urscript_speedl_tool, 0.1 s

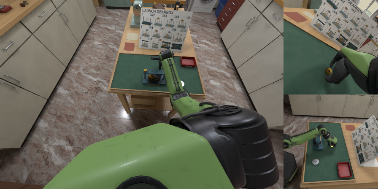R 156 607 576, 0 100 0, 22 0 97, 20, tips 15 23 124, 15 72 125, 7 44 72, -10 40 64. Base. Camera 639, 0 89 45, 100 0 0

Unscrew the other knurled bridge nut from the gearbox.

speedl(in_tool([-0.001, 0.001, -0.157, 0.00, 0.00, 0.09]), a=5)
rq_move(200)
set_thumb([0.000, 0.000, 0.000])
set_index([0.000, 0.000, 0.000])
set_middle([-0.010, 0.004, 0.006])
set_ring([0.000, 0.000, 0.000])
set_base([0.000, 0.000, 0.00])
